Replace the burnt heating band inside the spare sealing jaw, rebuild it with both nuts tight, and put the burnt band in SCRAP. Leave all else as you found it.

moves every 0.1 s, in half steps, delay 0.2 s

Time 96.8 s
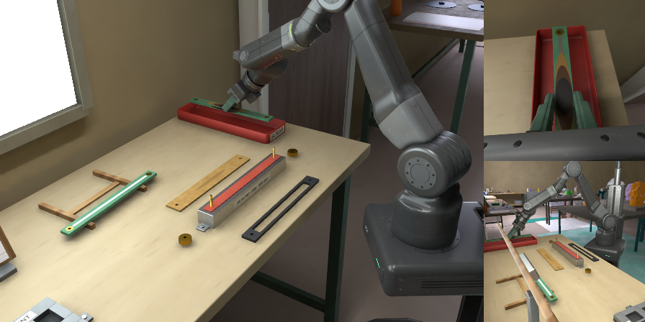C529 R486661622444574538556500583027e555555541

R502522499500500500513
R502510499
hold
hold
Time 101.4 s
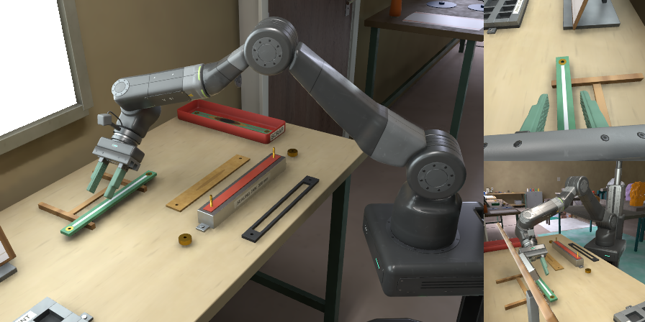C529 R413662502460564434415500552044e514578512

R503512500
hold
R502498499
R503498497501500502460
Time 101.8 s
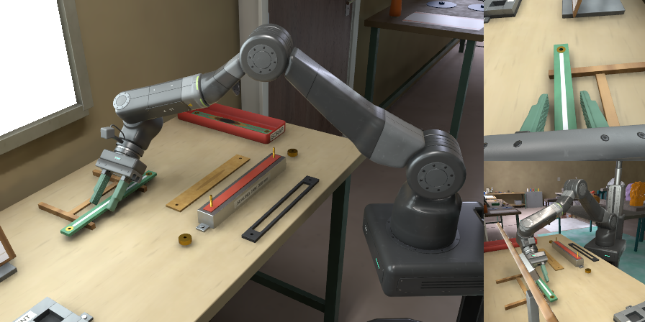C529 R414669502460564434415500552044e512581513

R503498497501500502460
R502498499500500500460
hold
R502498499500500500473
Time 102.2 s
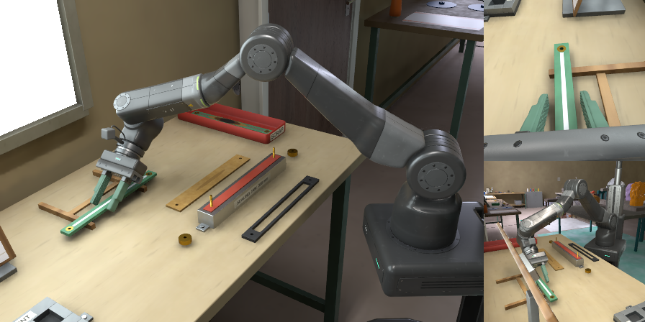C529 R414669502460564435415499552044e513581513

R502498499
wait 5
R502486499
R502470499
R503446500
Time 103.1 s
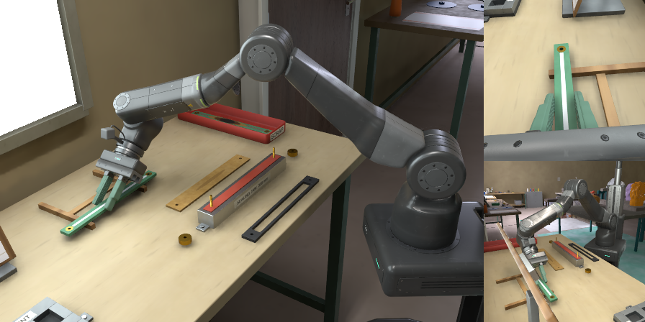C529 R414669502460564435415500552027e512581513

R510426499
R535424504
R565438508500502500500
R588462511
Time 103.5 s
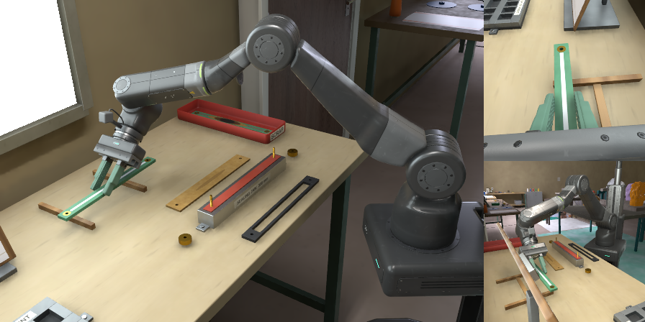C529 R415657502460564435415500552027e516576512

R603486513500502500500
R605498513
R605500513
R607500514502502499500
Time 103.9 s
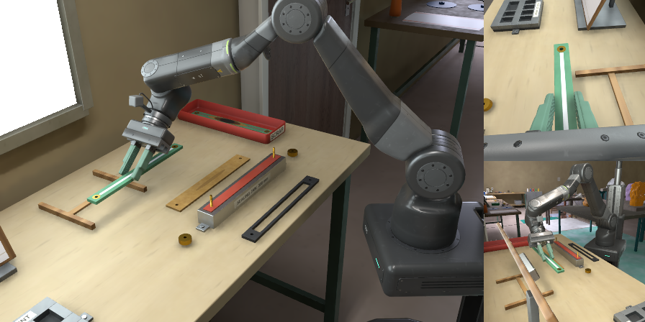C529 R434650505458564435416499554027e529561512

R607500514
R607498514
R607498514499502498500
R605500513
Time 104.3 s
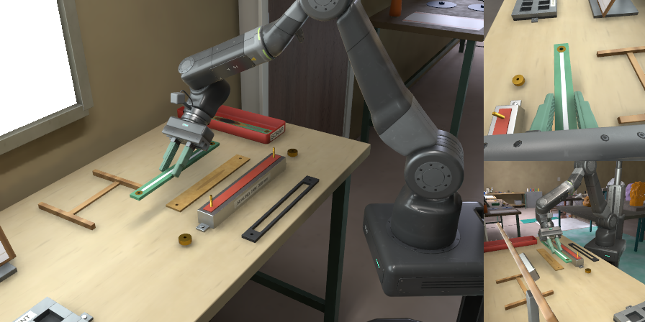C529 R457650508457564436416499555027e543551513

R605500513
R604500514500500500500
R598500514500502500500
R573510509
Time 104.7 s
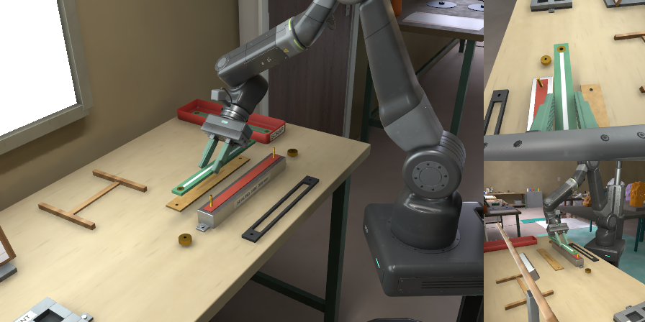C529 R480651511457564436417500556027e556543514

R545518504
R520516502
hold
hold
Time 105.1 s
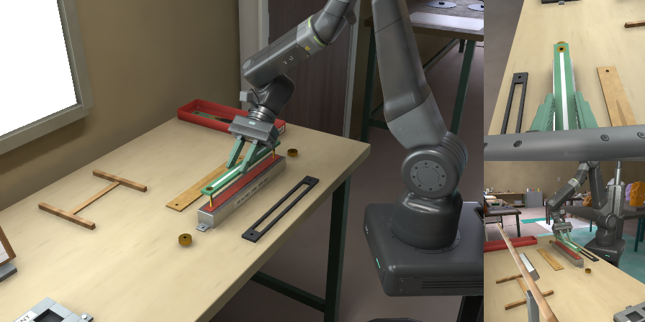C529 R493653513456564437418500557027e563540514

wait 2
R502500499
R502504499502500499500
R502508499
R502510499
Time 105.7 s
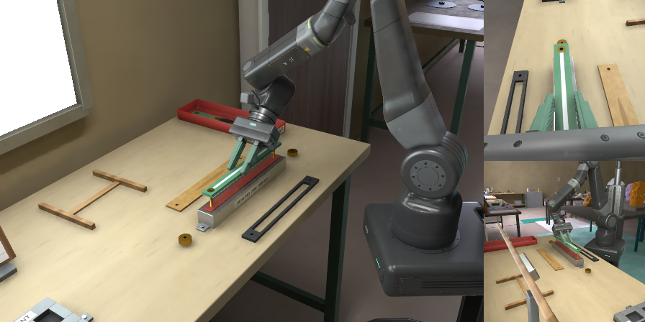C529 R493654513456564437418500557027e563541515

R502510499
R503508500
R503508500
R502508499
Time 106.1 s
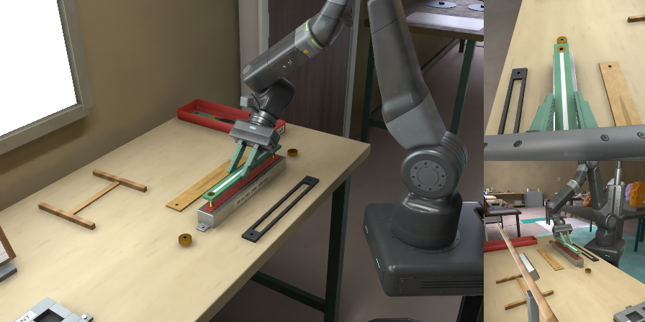C529 R493656513457564437418500557027e561541515

R500510500
R502510499
R502508499
R502508499
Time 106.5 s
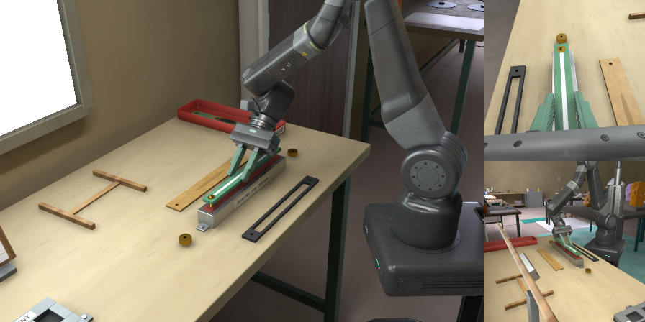C529 R493659513457564437418500557027e560542517

R502508499
R502508499
R502508499
R502510499
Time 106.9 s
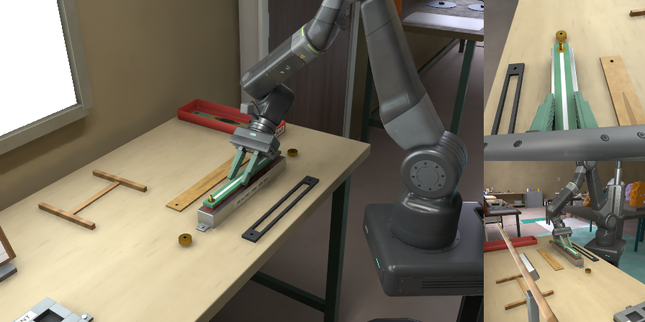C529 R493661513457564437418500557027e558543518

hold
hold
hold
R502498499500500500515
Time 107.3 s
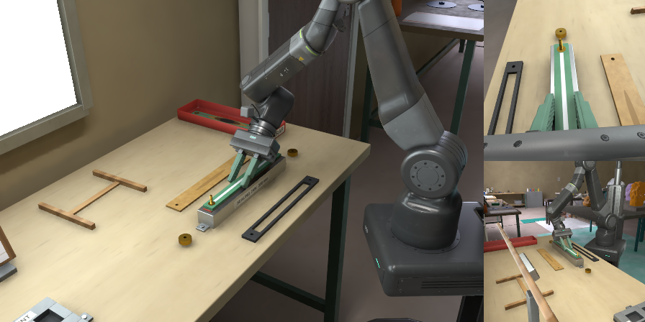C529 R493662513457564437418500557027e557544519

hold
hold
hold
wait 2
R502494499
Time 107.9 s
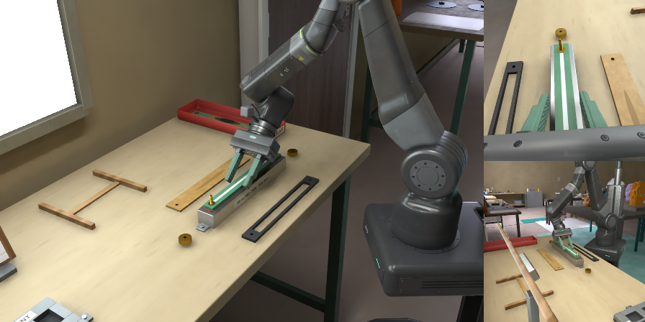C529 R493662513457564437418500557042e557544519

R502482499
R498460501501500502520
R493436504
R475440516502500499500
R446472535
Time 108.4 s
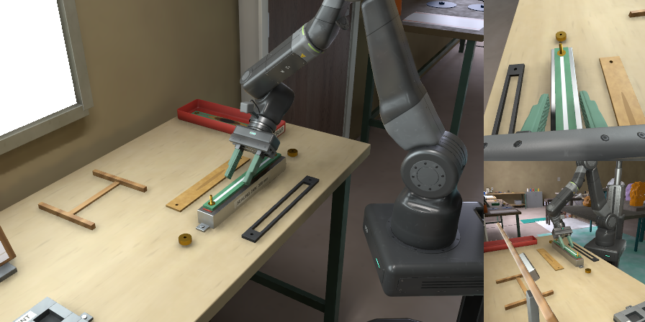C529 R493658514456564437418500557042e560542517

R426500549502500499500
R423512552503500497500
R435512544
R452508533
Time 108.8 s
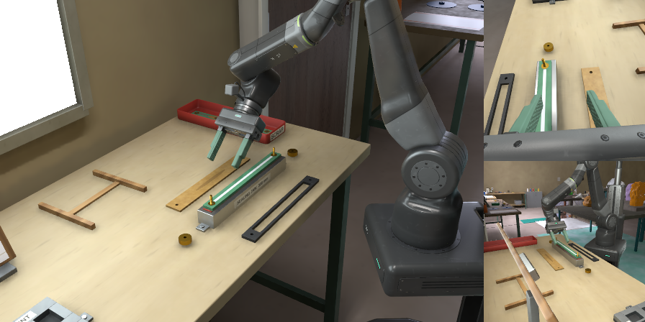C529 R483651521457565438418500557062e558543517

R472504519503502500500
R490500506
R500498500
hold
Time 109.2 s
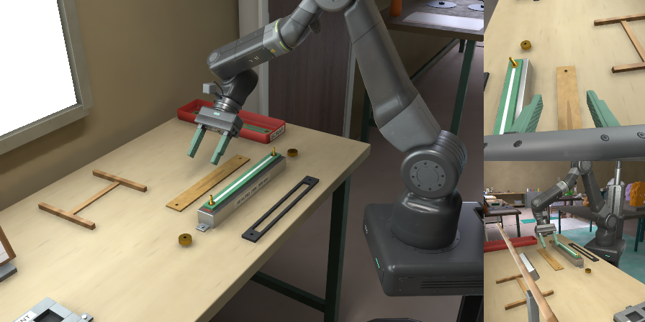C529 R471653529458567439418500557062e550549522

hold
R500530497
R500562497
R502576499
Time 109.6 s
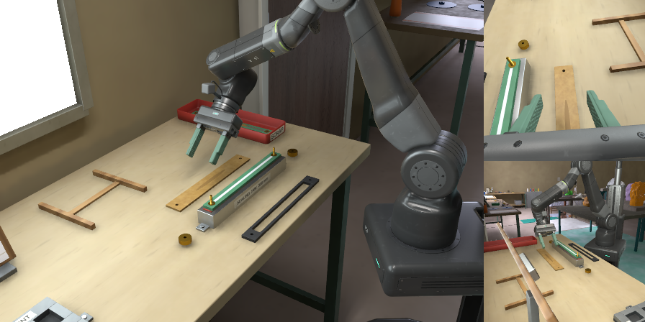C529 R471653529458567439418500557062e550549522

R503568500
R502550499
R502530499
R503512497500500500500
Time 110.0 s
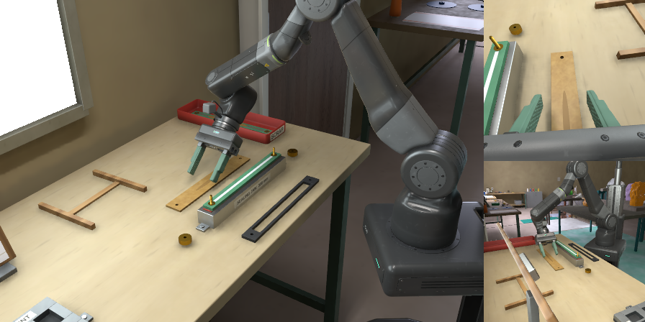C529 R471668529458567439418500557062e542555527

hold
hold
R502498499500500500460
R502498499500500500460
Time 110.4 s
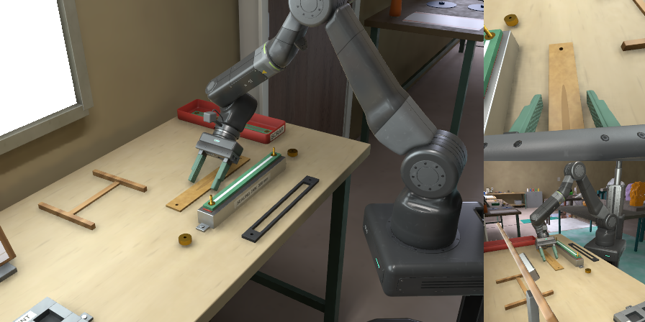C529 R471672529458567439418500557062e540557528

R502498499500500500460
R502498499500500500460
R502498499500500500490
R502498499500500500490
R502498499501500502490
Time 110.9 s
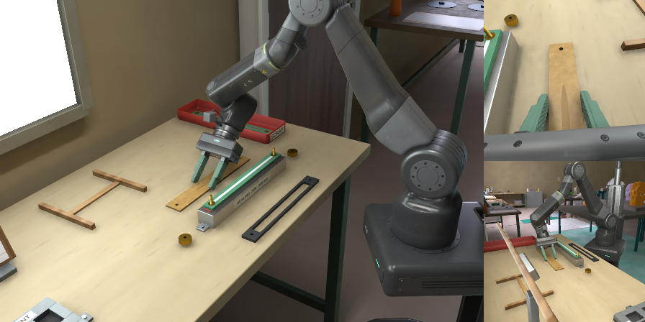C529 R471672529458567439418500557045e540558528

hold
R502498499500500500500
hold
hold
hold
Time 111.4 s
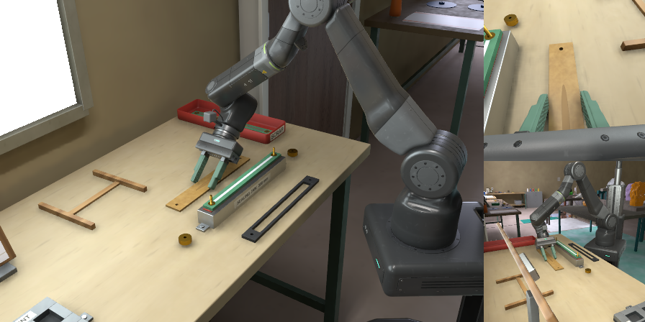C529 R471672529458567439418500557045e540557528

hold
R503486497
R503472497
R502450499
R503430497
R515416490
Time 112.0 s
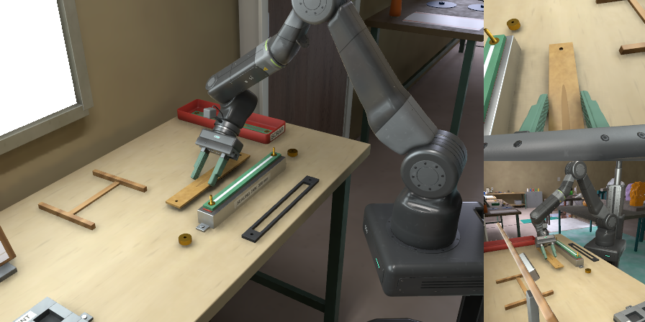C529 R471668529458567439418500557045e542556527

R527418479
R551444464
R571474450
R578492444
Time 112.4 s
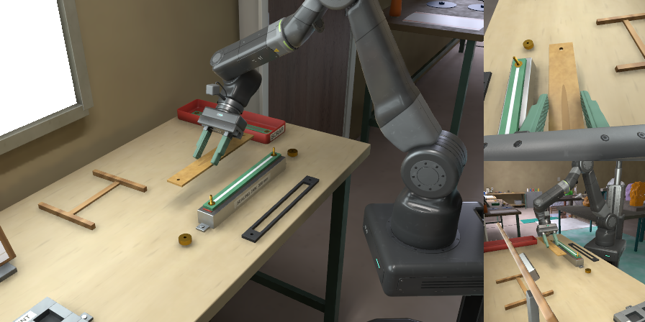C529 R475652526457567439418500557045e552547521

R574498448
R554510462
R533520477
R515516490
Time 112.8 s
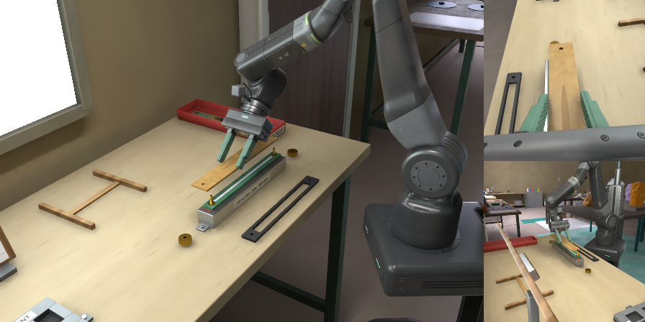C529 R491650515457567439418500557045e563540513

hold
hold
hold
R500500500
R500502500
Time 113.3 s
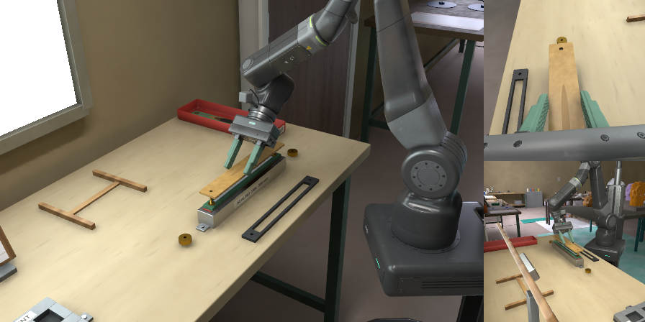C529 R494653513458567439418500557045e564540513

R502506499
R502508499
R502510499
R502510499
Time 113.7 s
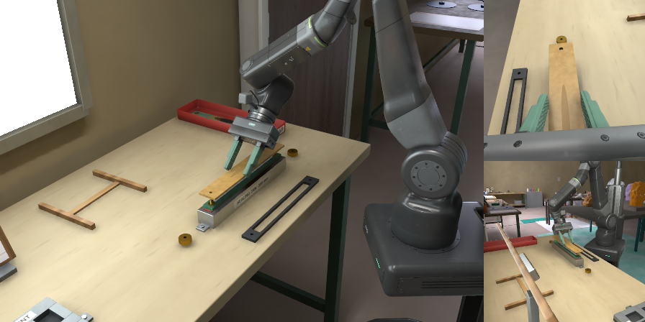C529 R493654513458567439418500557045e564540513

R502510499
R502510499
R502510499
R502508499
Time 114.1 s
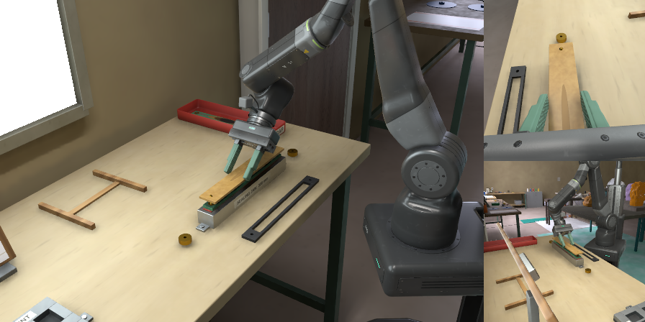C529 R493657513458567439418500557045e562541514

R502508499
R502510499
R502508499
hold
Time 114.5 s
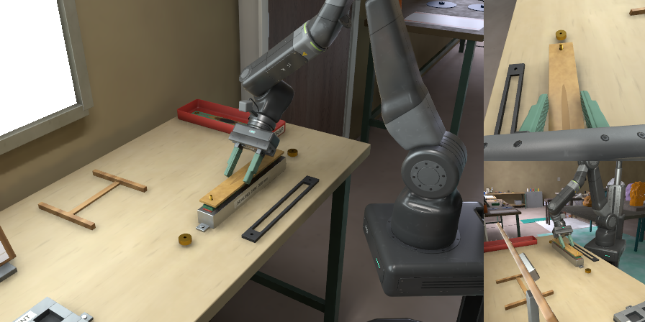C529 R493659513458567439418500557045e560542515

hold
hold
R502498499500500500515
hold
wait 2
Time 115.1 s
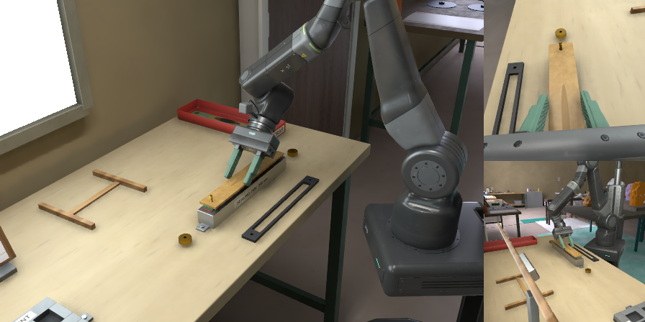C529 R493660513458567439418500557045e559542516

R502494499
R502482499
R508464494500500500492
R520448486
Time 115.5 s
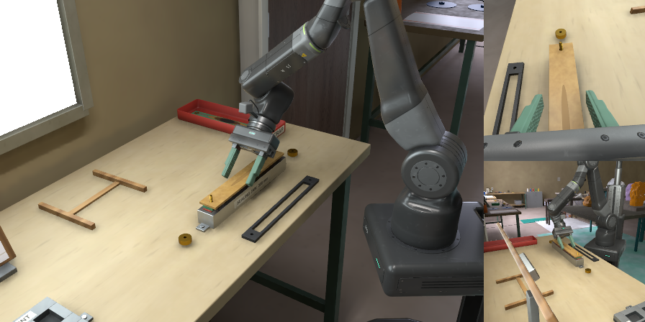C529 R493660513458567439418500557060e560542516

R539454472502500499500
R560482454
R570504446504500499500
R571512448
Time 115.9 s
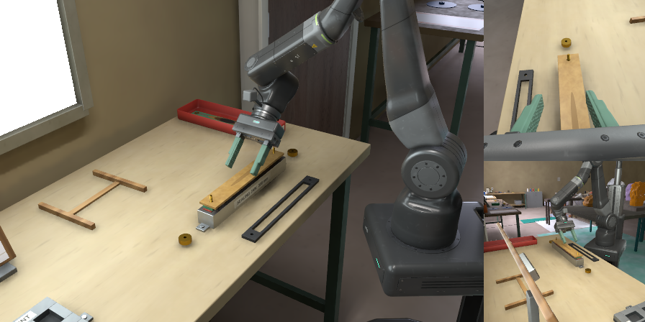C529 R498651510458567439418500557057e569537510

R560512454502498499500
R547508465
R527504479502500499500
R512502490
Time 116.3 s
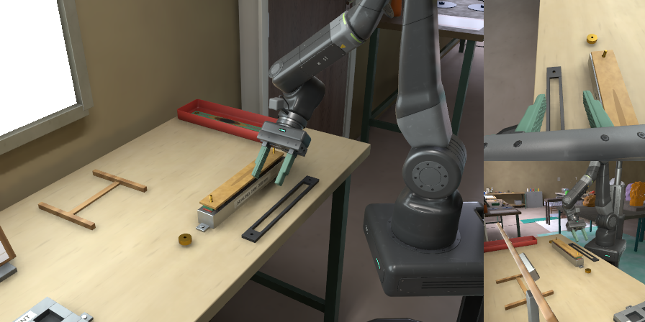C529 R512653499458569441418499557052e579534503

hold
hold
hold
hold
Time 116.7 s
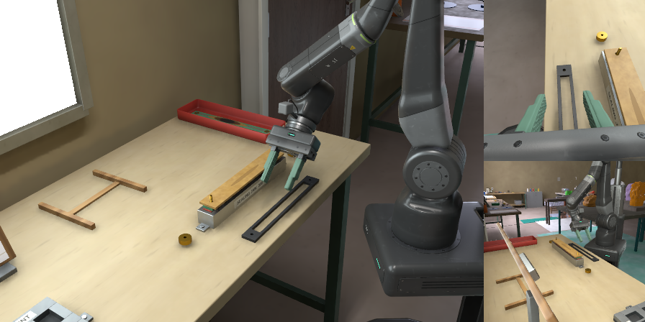C529 R516653496459570441418499557052e581533502

hold
R498500501
hold
hold
hold
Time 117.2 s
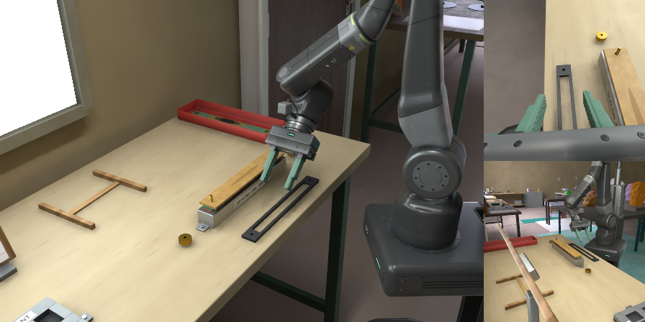C529 R515653497459570441418500557052e581533502

R500532497
R500562497
R499576498499500498500
R502570499
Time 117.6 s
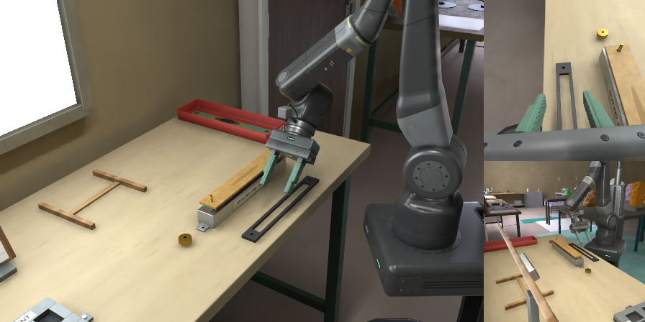C529 R515658496459570441418499557052e578534503

R502552499
R502530499
R502512499
hold
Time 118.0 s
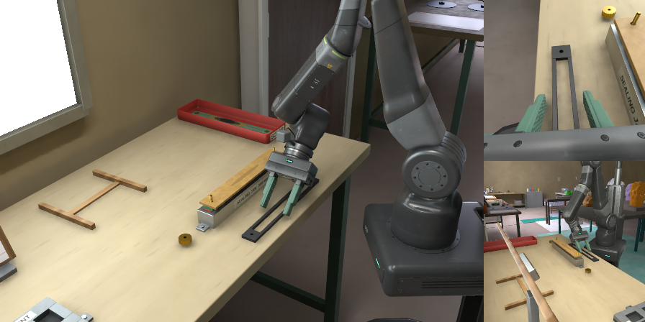C529 R515671496459569441418500557052e562540512

hold
R500500500500500500460
R502500499500500500460
R502500499500500500460
hold
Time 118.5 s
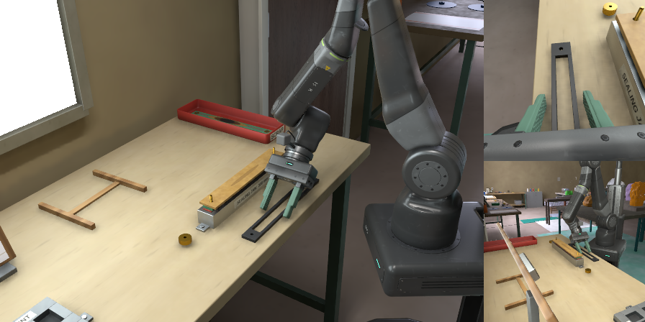C529 R515672496459569441418500557052e560541513

R502500499500500500460
R502500499500500500490
R502500499500500500490
R502500499500500500490
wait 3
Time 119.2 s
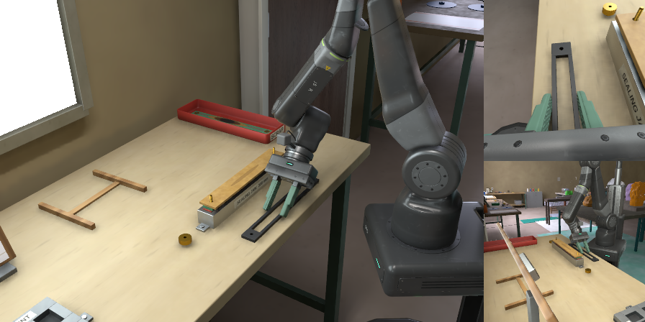C529 R515672496459569441418500557035e560541513

hold
R502488499
R502472499
R502450499
R498430501
R488418508
R476418518
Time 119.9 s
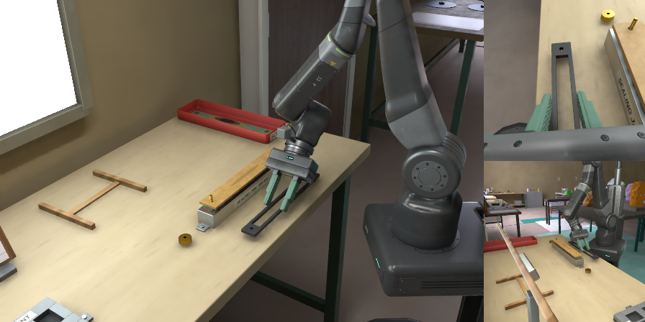C529 R515667496459569441418500557035e567538509

R450446534
R429476550
R420494555
R426500552
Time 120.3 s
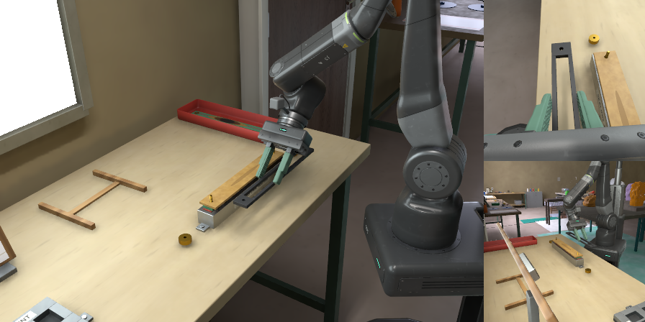C529 R509651501459570441418500557035e578534503

R447512537
R471520522
R490514506
hold
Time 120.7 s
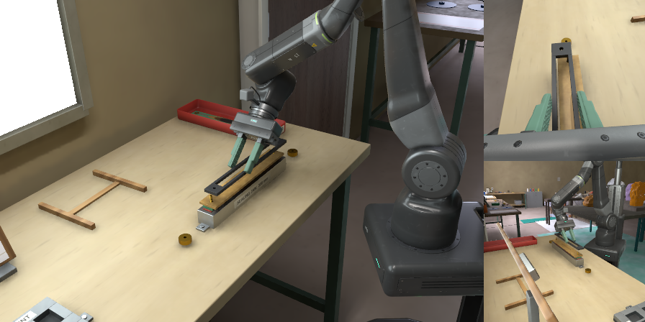C529 R494651511459569440418501557035e567538510

hold
hold
hold
hold
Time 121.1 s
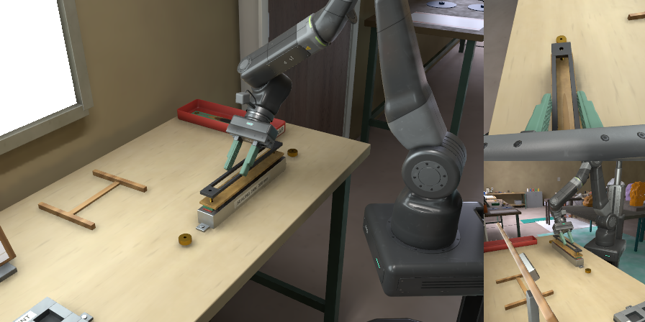C529 R493653512459569441418500557035e564539512

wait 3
R503500500
R503502500
R502506499
R502508499
R502508499
R502508499
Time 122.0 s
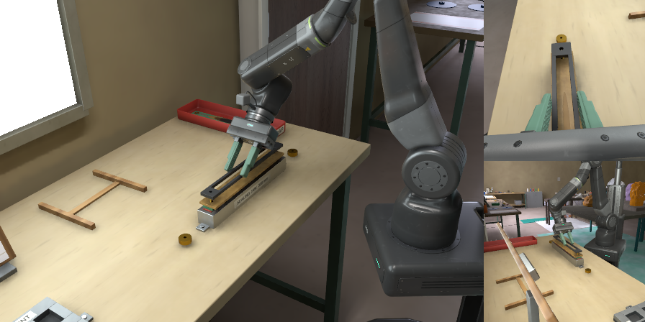C529 R493655512459569441418500557035e564540512

R502508499
R502508499
R502510499
R502510499
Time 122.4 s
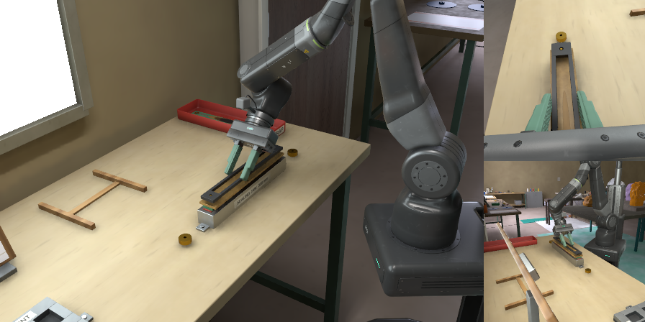C529 R493657512459569441418500557035e562540513

R502506499
hold
hold
R502500499500498500515
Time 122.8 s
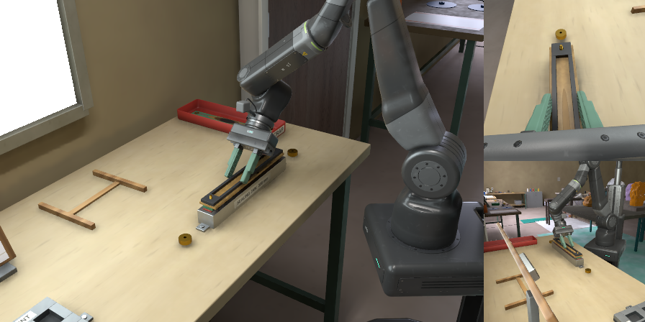C529 R493659512459569441418500557035e561541514

hold
hold
hold
hold
hold
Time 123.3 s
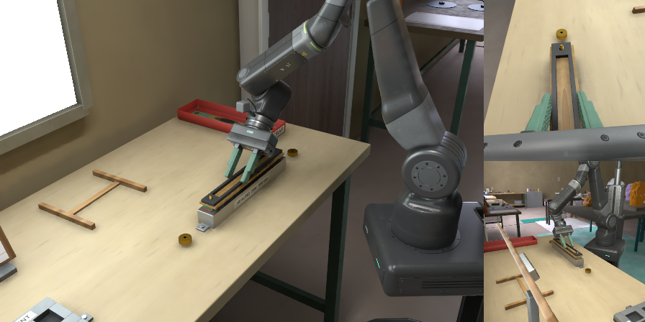C529 R493659512459569440417500556035e560541514

R502496499
R502486499
R502474499505496503494
R500456494521474516500
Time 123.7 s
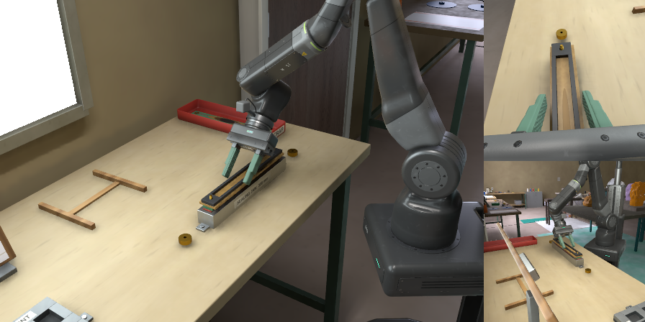C529 R493658512460569440417500556050e560541514

R494444487540450532500
R485458473551434538500
R475480461552426537500
R470496455551422535500
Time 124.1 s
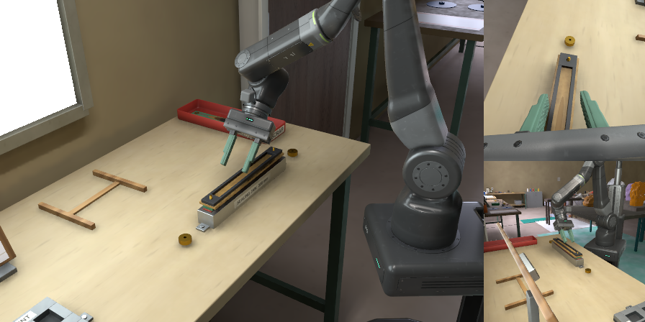C529 R492649511462575445408477531044e567538508

R467500452550420534500
R469502451547418531500
R469502451546416529500
R469502451545414525500
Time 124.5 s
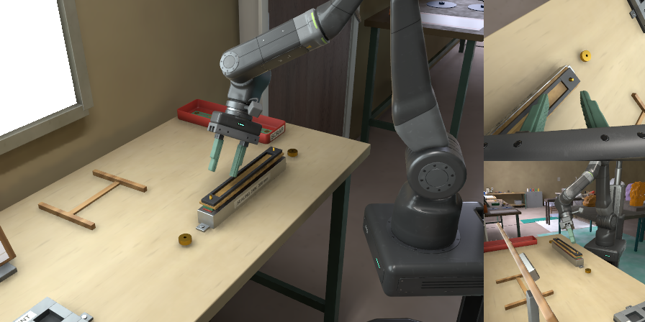C529 R485648501471585457419454463044e568536500

R467500452542412522500
R470502452538410517500
R470502452536410514500
R467502452533408511500
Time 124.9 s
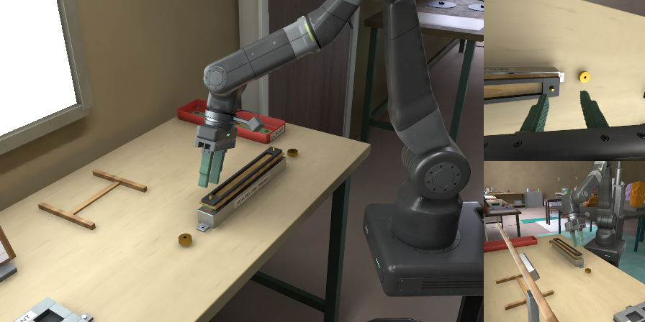C529 R477648490480593470471465411044e564538493

R468500453532406510500
R472504455531406505500
R475510458528406502500
R479520466524406498500
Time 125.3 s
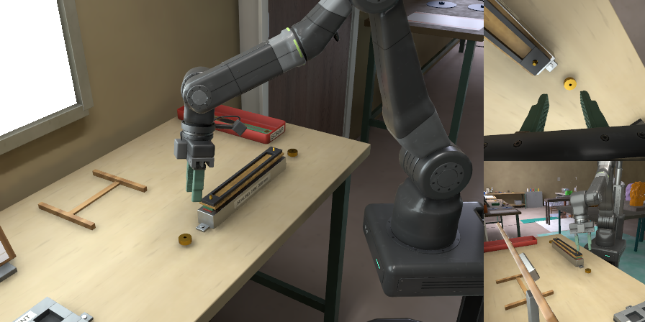C529 R470649480489598483539489409044e556541486

R485530476520410496500
R491534487516426494500
R499530496512448495500
R502516499506474498500
